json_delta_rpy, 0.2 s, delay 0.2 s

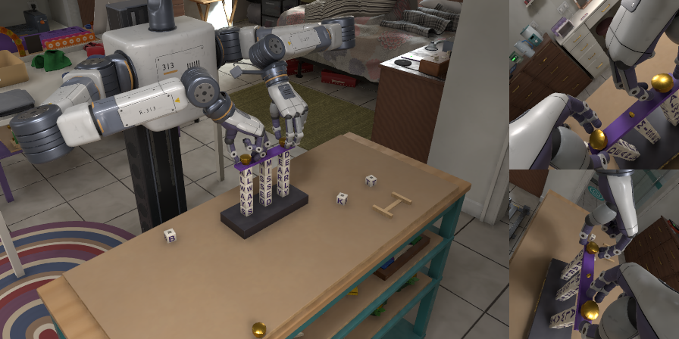R 476 -66 1014, 0 -2 -100, 35 93 -2, 34, tips 15 23 124, 24 71 126, 6 71 126, -9 40 65, -21 39 59. L 478 62 1014, 0 -1 -100, -99 17 0, 34, tips 15 -22 124, 23 -71 125, 6 -71 125, -10 -40 64, -21 -38 58. Base. Camera 1189 -668 1564, -63 56 -53, 67 74 -1

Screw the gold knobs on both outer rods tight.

{"right": {"position": {"x": -0.3, "y": 0.2, "z": 0.1}, "rotation": {"roll": 0.1, "pitch": -0.3, "yaw": 6.9}, "grip": 0.23, "thumb": {"thumb_x": 0.0, "thumb_y": 1.5, "thumb_z": -0.8}, "index": {"index_x": 0.0, "index_y": -1.0, "index_z": 0.1}, "middle": {"middle_x": 0.0, "middle_y": -1.0, "middle_z": 0.0}}, "left": {"position": {"x": 0.5, "y": -0.2, "z": 0.1}, "rotation": {"roll": 0.3, "pitch": -0.2, "yaw": 6.7}, "grip": 0.25, "middle": {"middle_x": 0.0, "middle_y": 0.9, "middle_z": 0.0}}}
